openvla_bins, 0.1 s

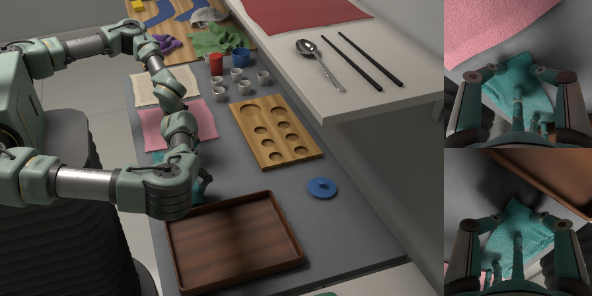R -92 130 1208, 6 76 65, -96 21 -16, 44, tips 0 -30 147, 26 15 147, -26 15 146. L -132 21 1337, 6 76 65, 96 -22 16, 45, tips 0 31 146, 26 -16 146, -26 -15 147. Base. Camera 899, -6 -76 -65

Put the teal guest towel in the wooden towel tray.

127 129 129 128 128 128 79 128 128 128 128 128 128 128 128 128 128 128 128 128 128 128 80 128 128 128 128 128 128 128 128 128 128 128 128
